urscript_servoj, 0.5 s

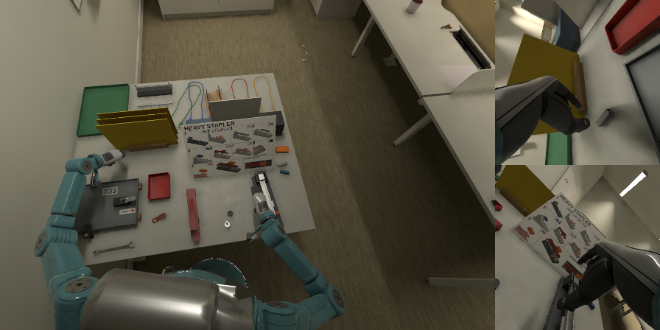R joints 11 46 -31 131 9 -53 38, 449 -173 993, 40 14 -91, 85 31 42, 56, tips 15 -2 125, 15 96 125, 6 43 74. L joints 37 50 -23 66 69 -50 -61, 577 493 938, 28 31 -91, -74 67 0, 15, tips 15 -26 124, 15 -67 126, 6 -44 74. Torso joints 389. Base. Camera 152 -127 1966, 42 0 -91, 11 -99 5
servoj([0.1979, 0.7951, -0.5478, 2.2925, 0.1612, -0.9196, 0.6707]) # right
rq_move(106) # right
set_thumb([0.015, -0.002, 0.125]) # right
set_index([0.015, 0.096, 0.125]) # right
set_middle([0.006, 0.043, 0.074]) # right
servoj([0.6539, 0.8740, -0.4032, 1.1462, 1.2128, -0.8686, -1.0661]) # left
rq_move(216) # left
set_thumb([0.015, -0.026, 0.124]) # left
set_index([0.015, -0.067, 0.126]) # left
set_middle([0.006, -0.044, 0.074]) # left
set_torso([0.389])
set_base([0.000, 0.000, 0.0000])

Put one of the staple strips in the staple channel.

set_thumb([0.015, -0.001, 0.125]) # right
set_index([0.015, 0.095, 0.125]) # right
servoj([0.6454, 0.8369, -0.4001, 1.0593, 1.2356, -0.8211, -1.1474]) # left
rq_move(215) # left
set_thumb([0.014, -0.025, 0.124]) # left
set_index([0.015, -0.067, 0.125]) # left
set_middle([0.006, -0.044, 0.075]) # left
